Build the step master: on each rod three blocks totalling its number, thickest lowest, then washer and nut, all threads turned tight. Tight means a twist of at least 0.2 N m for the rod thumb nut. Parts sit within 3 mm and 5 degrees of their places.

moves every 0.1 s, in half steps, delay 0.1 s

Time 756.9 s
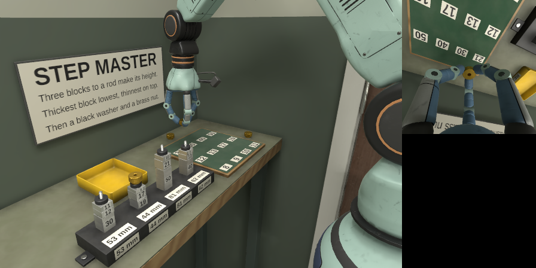C523 R489565436499600500438499421019t500482646i515509646m485508646e539456383

R506474419497404497500
R506472412495402498500
R504470409494406500500
R506470404494410500500
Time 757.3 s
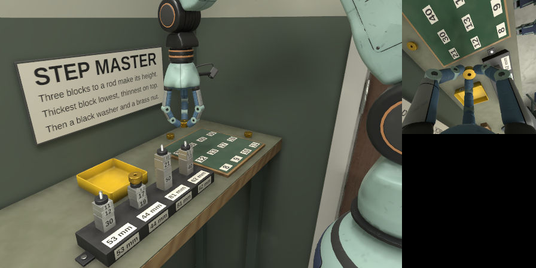C523 R490559418502600498507498400019t500482646i515509646m485508646e544449373

R506474404496422500500
R505490423496448500500
R504504447496474500500
R501512474497490499500t500510496i487491493m513495494
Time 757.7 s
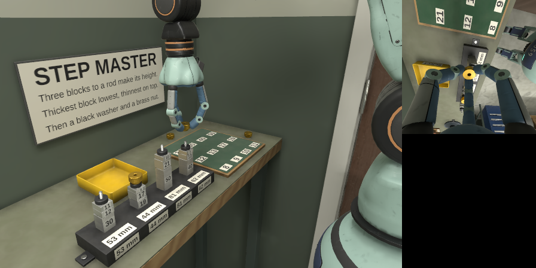C523 R492554399504600496559495420019t500482646i515509646m485508646e551444363

R499512492t500509496i489492494m512496495
Rt500508496m511497495
hold
Rm510496495
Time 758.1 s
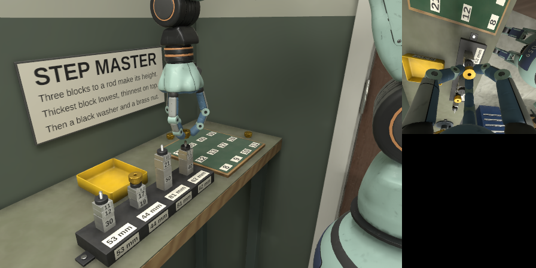C523 R492557395504600495563494423020t500482646i516509646m485509646e550444362

hold
R500500500
R500506500498500501500
R501510502496500500500
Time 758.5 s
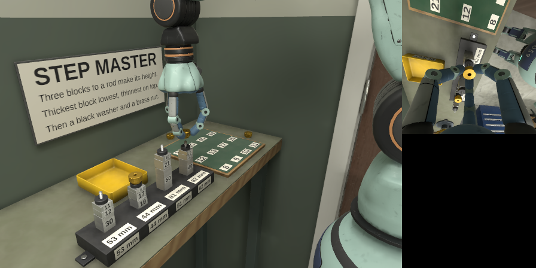C523 R492557395504600495563494422020t500482646i516509646m485509646e550444362

R501512502
R500512500
R499514498
R500512500
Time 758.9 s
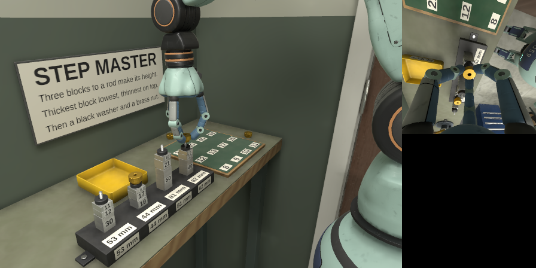C523 R492559395505600493563492423020t500482646i516509646m485509646e549445364

R500508500
R500504500
hold
Rt500508497i488493494m510494495
Ri487493494
Rt500509496i486492493m511493494
R500502500500508500500t501511495i484491491m514492492
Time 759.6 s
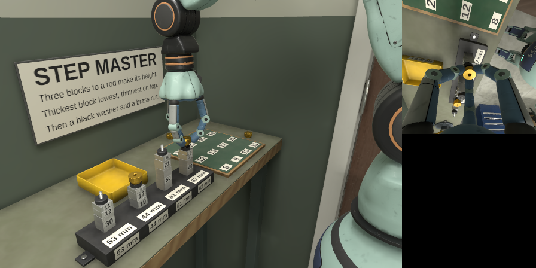C523 R492561395505600493563492423020t500482646i516509646m485509646e548445364

R500502500500548500500t501512495i483490491
R501502502500592500500
R503502501500610500500
R502500499500612500500
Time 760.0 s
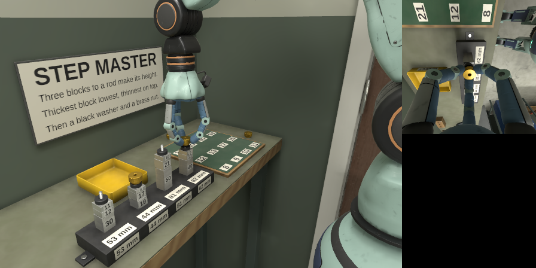C523 R492561395502600492532492405019t500483646i516509646m485509646e549445364

R502502499500614500500
R502502499500614500500
R501500497500614500500
R501502497500614500500
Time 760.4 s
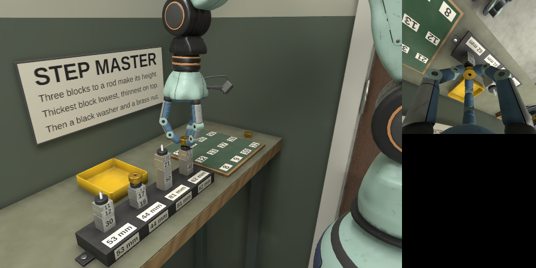C523 R492561395496600494450493414019t500482646i516509646m485509646e551444363

R499502498500616500500
R499500498500616500500
R499502498498614501500
R499502498498614501500
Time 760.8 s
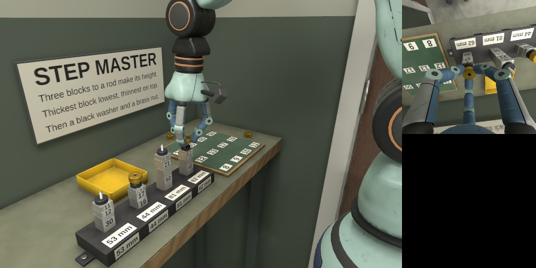C523 R492561395493600500402493483019t500482646i515509646m485508646e553443361

R499500498500616500500
R497502497500616500500
R497502497500614500500
R497502499500614500500
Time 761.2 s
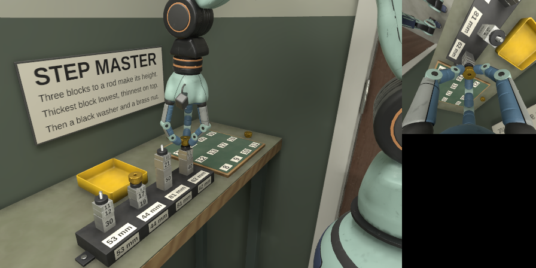C523 R492561395495600505423493564019t500482646i515509646m484508646e553442360

R497502499500614500500
R497502499500616500500
R496502501500616500500m516494493
R496502501500614500500
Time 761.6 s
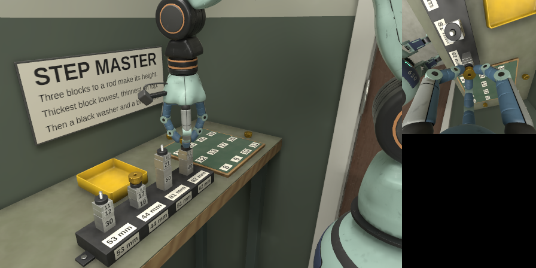C523 R492561395501600507498493600019t500482646i515509646m485509646e551443361

R498502501500614500500
R498502501500616500500
R499502503500616500500
R499502503500614500500t501511495m515492492
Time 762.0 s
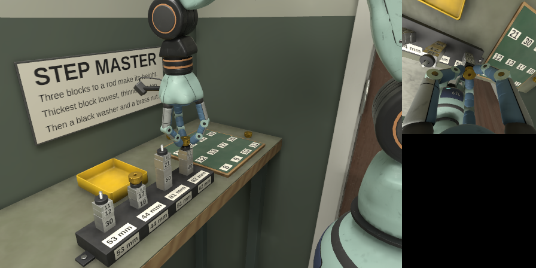C523 R492561395506600504575493566019t500483646i515509646m485510646e549444362

R499502503500614500500
R499502503500608500500t501509496i487493493m511494494
R499502503500580500500t500503499i496497498m504498498
R501502502500540500500t500499500i501500500m499501500
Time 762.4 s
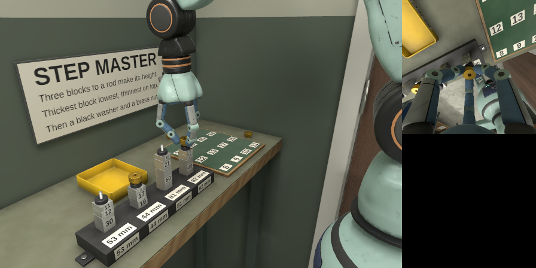C523 R492561395507600498599492488019t500483646i516509646m485510646e547445363

R500502500500508500500t500497500i503501500m497502500
R500502500498478501500t500495500i504502500m496502500
R500500500498438501500
R500500500500404500500
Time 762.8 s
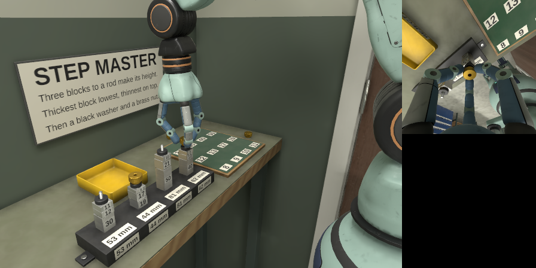C523 R492561395507600497597493479026t500479646i519510647m482511646e547445364

R499500498501386502500i501501500m498500500
R501500497500384504500t500499500i501501500
R502498499497386503500
R503498501497384503500
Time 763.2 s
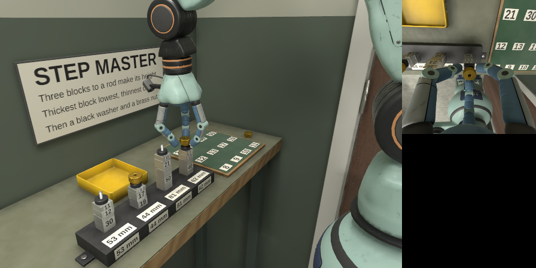C523 R492561395506600502584494554031t500477646i521512647m480512646e548444362

R503500501497384503500t500499500
R500498500497384503500
R500498500496386501500
R500500500496386500500
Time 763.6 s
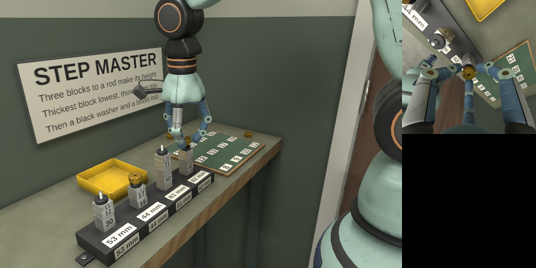C523 R492561395501600502512497599032t500476646i521512647m479512646e551444362

R501500502497384499500
R498500501497384499500
R500500500497384499500
R500500500500382500500
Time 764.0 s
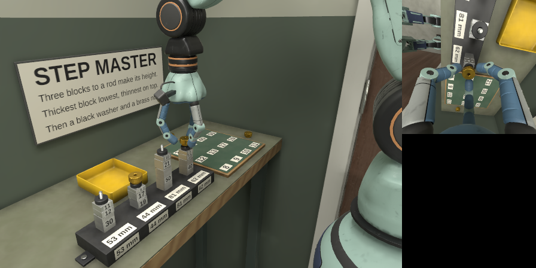C523 R492561395500600500433500574033t500475646i521512647m479512646e551444362

R500498500500384500500
R500500500500384500500
R500500500500386500500
R500500500500384500500
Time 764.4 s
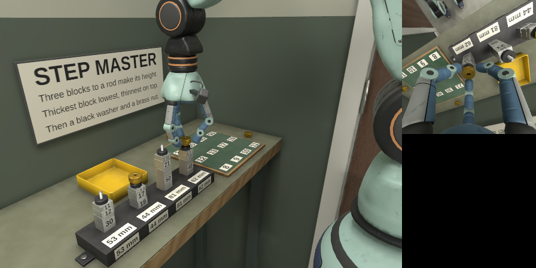C523 R492561395500600499400500495033t500475646i521512647m479512646e551444362

R500500500500384500500
R500500500500384500500
R500500500500384500500
R500500500501384502500
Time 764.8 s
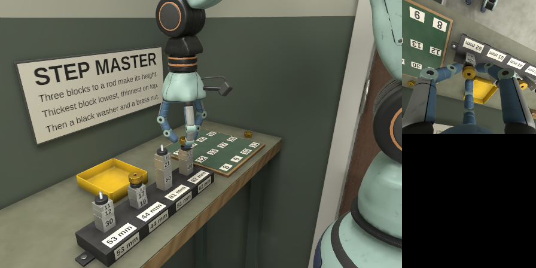C523 R492561395501600499439500421033t500475646i521512647m479512646e550444362

R500500500501386502500
R500500500500386500500
R500500500500384500500
R500500500500388500500t500504500i495497500m504498500
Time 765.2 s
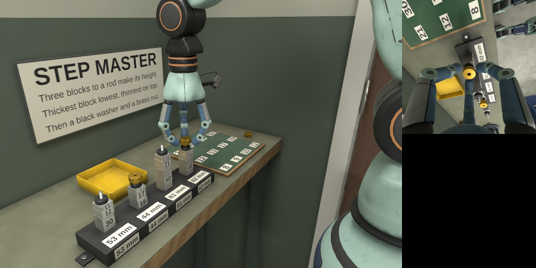C523 R492561395500600499521499402033t500475646i521512647m479512646e551444362

R500500500500420500500
R500500500500454500500t500504500m504498500
R500500500500480500500t500504500i495497500m504498500
Rt500504500i499500499m504498500
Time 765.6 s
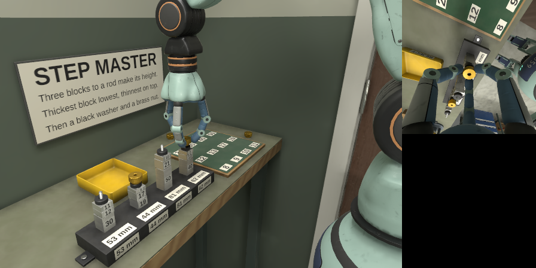C523 R492561395501600499574499433025t500479646i517510647m483510646e550444362

Rt500504500i500500499m499500500
Rt500502499i494496497m504497498
R500500500500508500500t500506497i488492495m510494495
R500500500500550500500t500508496i486491494m513493494
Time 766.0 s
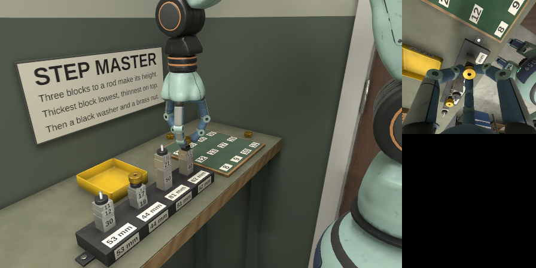C523 R492561395501600499575499434022t500482647i516510647m484510647e550444362

R498500501500594500500m512493494
R498500501500614500500t500509496i486493493
R500500500500616500500t500510495i485492492m512491493
R500500500500618500500t500511495i483491491m514490492
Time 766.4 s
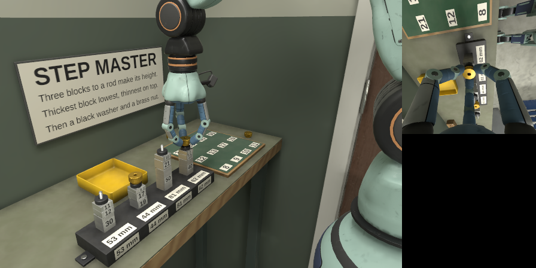C523 R492561395500600499516499401020t500482646i516509647m485510646e550444362

R500500500500618500500t500512494i482491490m515490491
R500500500500620500500
R500500500499620498500
R500500500499618498500
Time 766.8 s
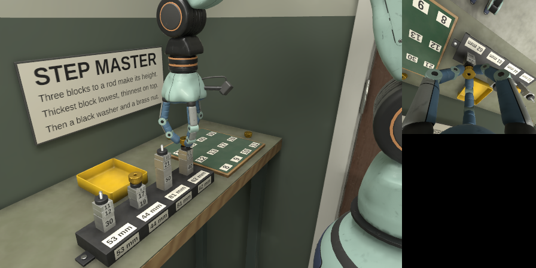C523 R492561395500600500433500425019t500482646i515509646m485509646e551444362

R500500500500618500500
R500500500500618500500
R500500500500618500500i484491491
R500500500500618500500
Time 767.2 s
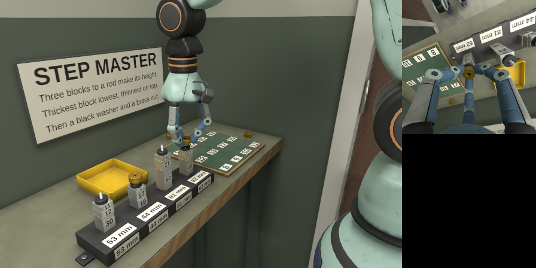C523 R492561395500600500400500505019t500482646i515509646m485509646e550444362

R500500500500618500500
R500500500500618500500
R499500498500618500500
R499500498500618500500
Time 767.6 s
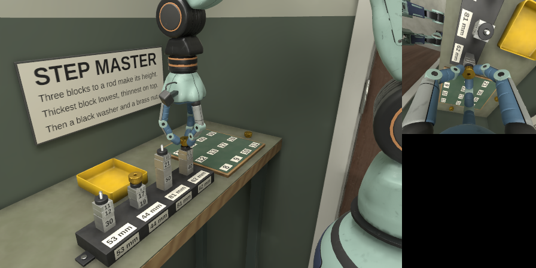C523 R492561395500600500441500581019t500482646i515509646m485509646e550444362

R499500498500620500500
R497500499500618500500
R498500501500618500500
R498500501500618500500
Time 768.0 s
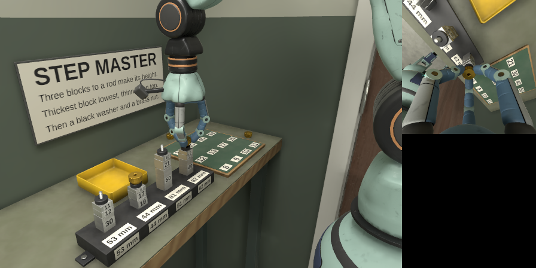C523 R492561395501600500526500597019t500482646i515509646m485509646e550444362

R497500499500620500500
R497500499500618500500
R498500501500618500500i485489491
R498500501500618500500
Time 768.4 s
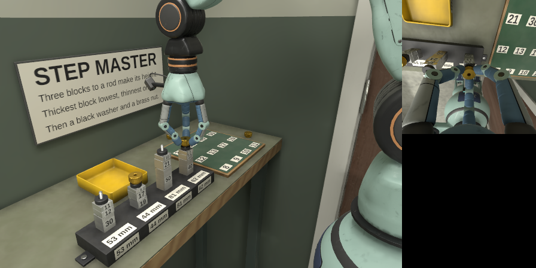C523 R492561395501600499591499540019t500483646i515509646m485509646e550444362

R498500501500612500500t500509496i488492494m511492494
R498500501501580502500t500503499i496498498m504497498
R498500501501542502500t500499500i501501500m499500500
R498500501500508500500t500497500i502502500m497501500
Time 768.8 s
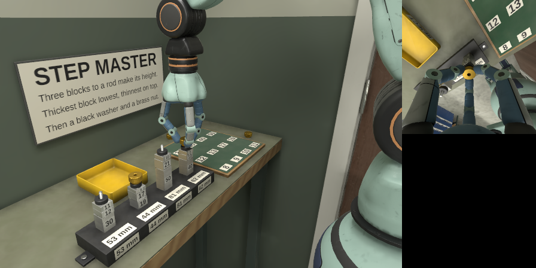C523 R492561395500600499596500473021t500482646i516510647m484510646e550444362

R498500501500478500500t500495500i503502500m496502500
R500500500500438500500
R500500500500402500500t500498500
R500500500500388500500i502501500
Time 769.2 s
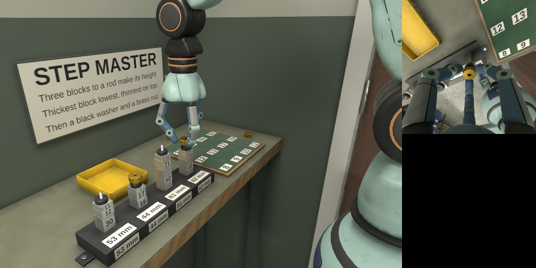C523 R492561395500600499600500502029t500477646i519512647m481512646e550444362

R500500500500384500500t500499500m499500500
R500500500500384500500i502500500m499500500
R500500500500384500500m499500500
R500500500501384502500m499500500
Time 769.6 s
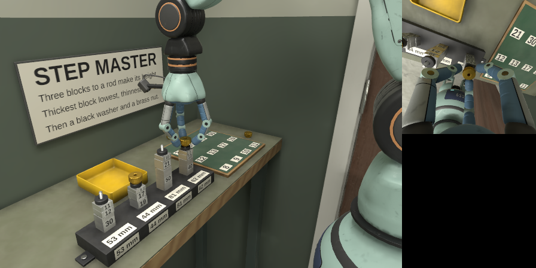C523 R492561395501600499563500578032t500476646i521512647m480512647e550444362

R500500500501384502500
R500500500500384500500
R500500500500384500500
R500500500500384500500
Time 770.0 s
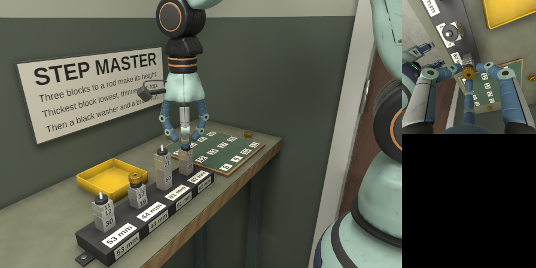C523 R492561395500600500481500598032t500476646i521512647m479512647e550444362

R500500500500384500500
R500500500500384500500
R500500500500384500500
R500500500500384500500
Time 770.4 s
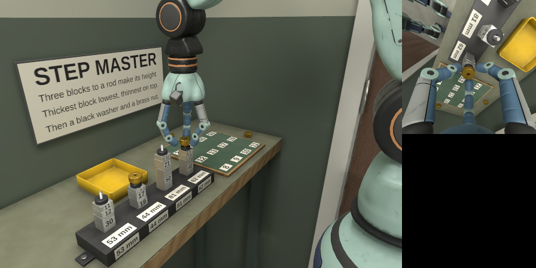C523 R492561395500600500412500548032t500476646i521512647m479512647e550444362

R500500500500384500500
R500500500500386500500
R500500500500386500500
R500500500500384500500
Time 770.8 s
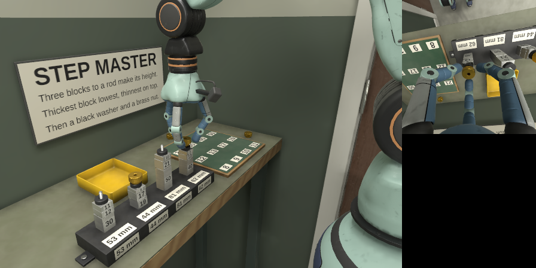C523 R492561395500600499407500464032t500476646i521512647m479512647e550444362

R500500500500384500500
R500500500500384500500
R500500500501386502500
R500500500501384502500
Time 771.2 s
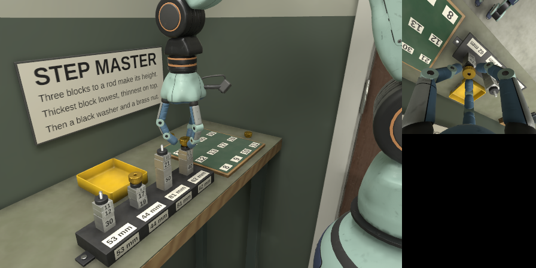C523 R492561395501600499468499405032t500476646i521512647m479512647e550444362

R500500500500384500500
R500500500500386500500
R500500500500392500500t500504501i495497500m504497500
R500500500501418502500
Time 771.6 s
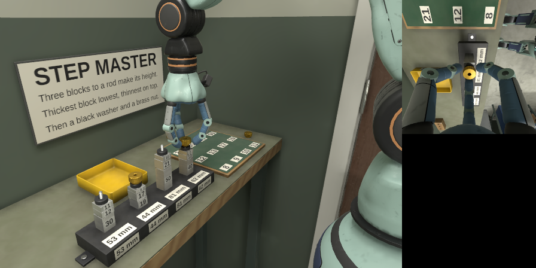C523 R492561395501600499551499414032t500476646i521512647m479512647e550444362

R500500500501452502500t500505500i495497500m504498500
R500500500500478500500t500506500i499499500m505498500
R500500500t500506500m505498500
Rt500501500i498499499m501500500
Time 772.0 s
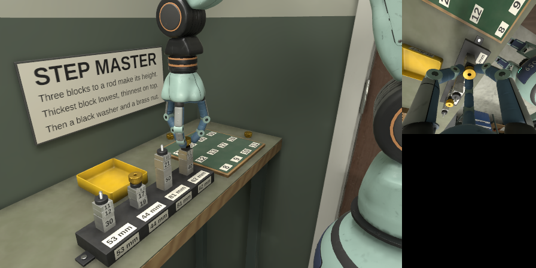C523 R492561395500600499576499435022t500482647i518510647m484510647e550444362

Rt500505497i491495496m506496497
R502500499500510500500t500510495i485491493m512493493
R500500500500550500500t500510495i486492493
R500500500500594500500t500510495
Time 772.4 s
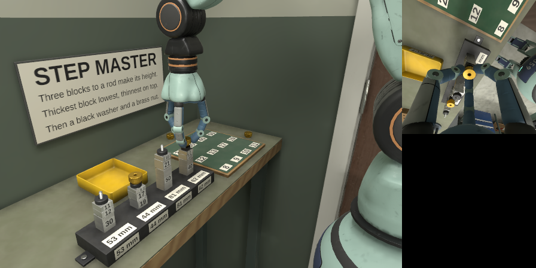C523 R492561395500600499571499429020t500482647i516508647m485509647e550444362

R500500500500614500500t500510495i486494493m512492493
R499500498500616500500t500512494i484493492m513491492
R499500498499618498500t500513494i482493491m515490491
R499500498499620498500
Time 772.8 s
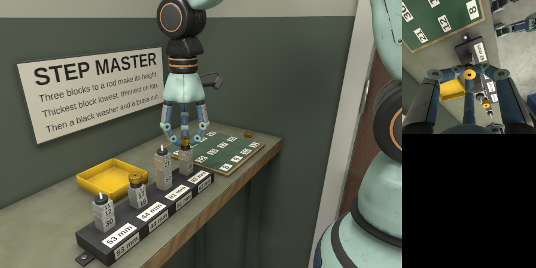C523 R492561395500600500495500400019t500483647i516508647m485509646e550444362

R499500498500620500500
R499500498500616500500
R497500499500618500500
R497500499500618500500
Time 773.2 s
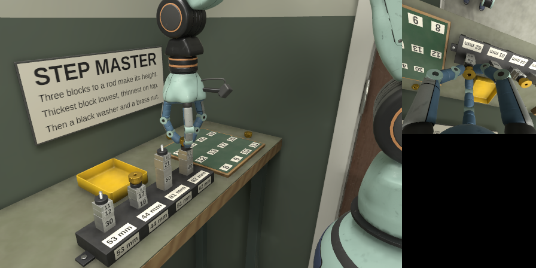C523 R492561395500600500419500441019t500483647i516508647m485509646e550444362

R498500501500620500500
R498500501500618500500
R497500499500618500500
R498500501500618500500
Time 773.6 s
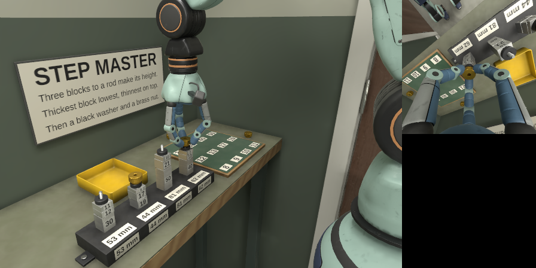C523 R492561395501600500404501527019t500483647i516508647m485509646e550444362

R498500501500618500500
R498500501500620500500
R498500501500618500500i482494491m515490491
R498500501500618500500
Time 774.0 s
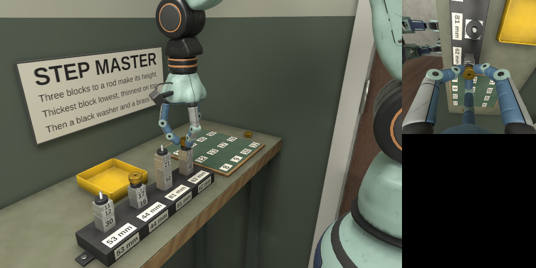C523 R492561395501600500461501592019t500483647i516508647m485509646e550444362

R498500501500618500500
R500500500500618500500
R500500500500616500500
R500500500500620500500
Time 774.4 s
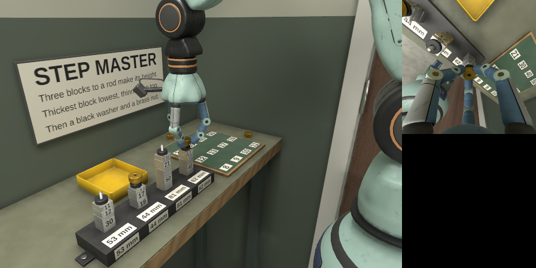C523 R492561395500600499547500588019t500483646i515509647m484508646e550444362

R500500500500618500500
R500500500500618500500
R500500500500620500500
R500500500500614500500t500510496i488494494m512492494
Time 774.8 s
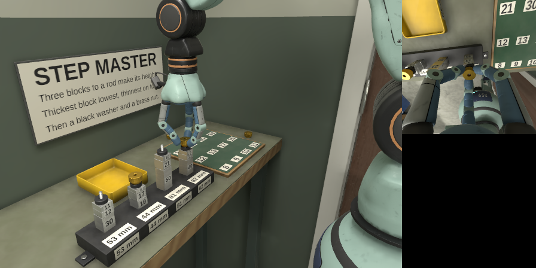C523 R492561395500600499598500520019t500483646i515509647m484509646e550444362

R500500500500582500500t500503498i496498498m504497498
R499500498499542498500t500499500i501501500m499500500
R499500498499506498500t500497500i502502500m497501500
R500500500500478500500t500495500i503503500m495502500
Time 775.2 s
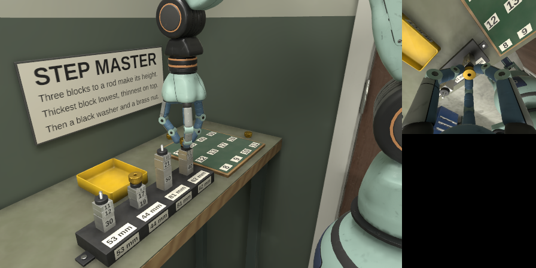C523 R492561395501600499595499470022t500481647i517510647m483509647e550444362

R500500500501438502500t500494500i504503500m495503500
R500500500500402500500m497502500
R500500500500386500500t500498500i502501500m499501500
R500500500500386500500
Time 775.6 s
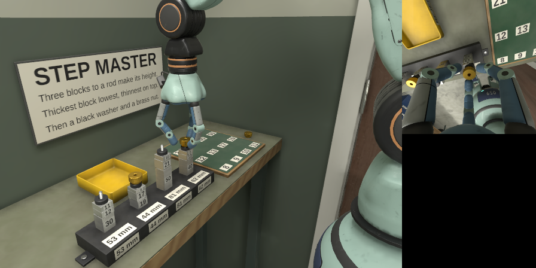C523 R492561395501600499597500524033t500475647i521513647m478512647e550444362

R500500500500386500500
R500500500500384500500
R500500500501384502500
R500500500501382502500
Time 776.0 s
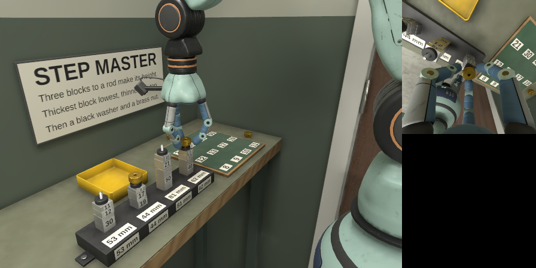C523 R492561395501600500544500590033t500475647i521513647m478512647e550444362

R500500500500384500500
R500500500500384500500
R500500500500386500500
R500500500500386500500
